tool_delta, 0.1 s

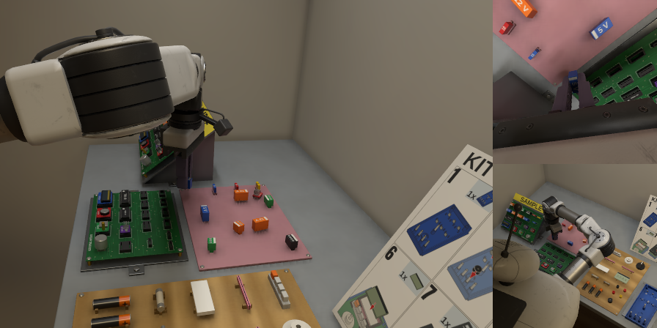R -98 387 754, 0 100 -1, -21 -1 -98, 12. Camera 1293, 3 41 91, 100 -7 0

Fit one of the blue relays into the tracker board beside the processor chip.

R483506500501500448488
